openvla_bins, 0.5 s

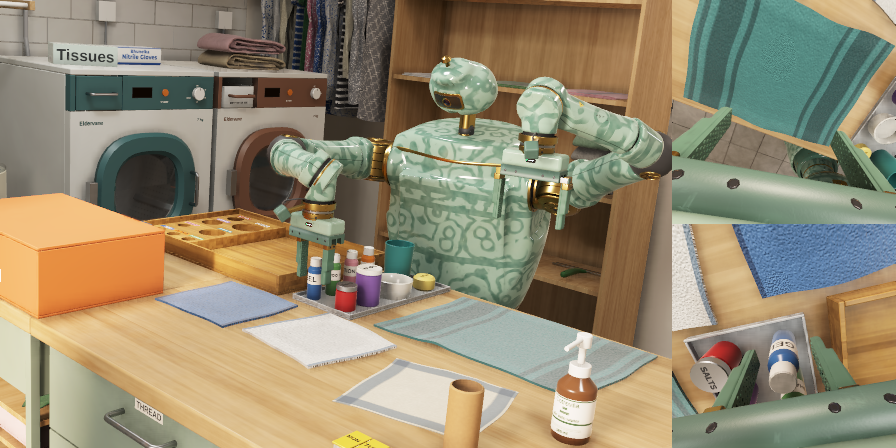R -45 102 1725, -7 97 22, -73 -20 65, 57. L 353 -13 1565, -8 97 21, -84 -18 52, 110. Base. Camera 545, 8 -97 -22

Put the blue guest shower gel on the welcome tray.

128 128 128 128 128 128 112 128 128 128 128 128 128 255 128 128 128
